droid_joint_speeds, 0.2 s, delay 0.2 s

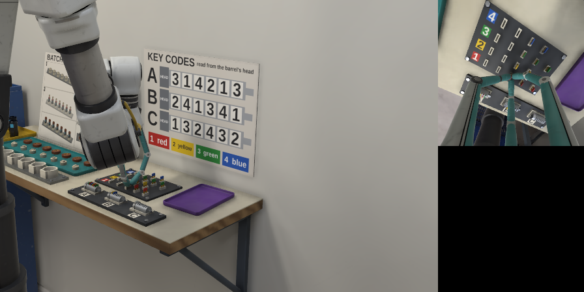R joints 22 -3 -49 91 15 -107 146, 458 70 29, 0 0 -100, -8 -100 0, 4, tips 0 -6 200, 8 5 200, -7 5 200. Torso joints 525. Camera -488 -880 524, 79 55 -28, 58 -82 3

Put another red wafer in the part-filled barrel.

[0.00, -0.02, 0.02, 0.13, -0.01, -0.14, 0.01, 1.00, 0.000, 0.005, -0.003, -0.001, -0.006, 0.000, 0.000, 0.000, 0.000, 0.000]
